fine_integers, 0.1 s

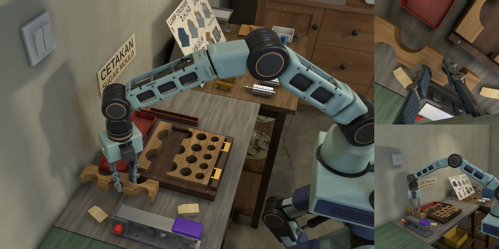R 603 256 66, 0 0 -100, -66 -75 0, 31. Base. Camera 250 875 881, 21 -73 -65, -95 -30 3
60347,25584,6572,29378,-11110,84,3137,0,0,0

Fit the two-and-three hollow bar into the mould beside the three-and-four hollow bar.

59715,23467,10172,30124,-8903,85,2045,-7,-15,1
